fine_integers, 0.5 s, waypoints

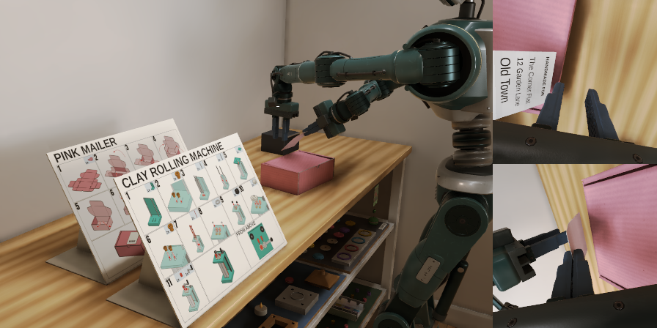R 469 -34 173, 81 -17 -56, -55 10 -83, 0. L 576 -54 139, 2 -1 -100, 98 -18 2, 28. Base. Camera -145 1510 570, 46 -84 -30, -88 -48 2
46851,-3367,17331,-15028,18125,-9766,0,57550,-5437,13910,24029,20000,139,2830,0,0,0

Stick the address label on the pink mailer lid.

46974,-3497,17343,-15038,18095,-9740,0,57542,-5450,13915,24028,20000,139,2830,1,9,1
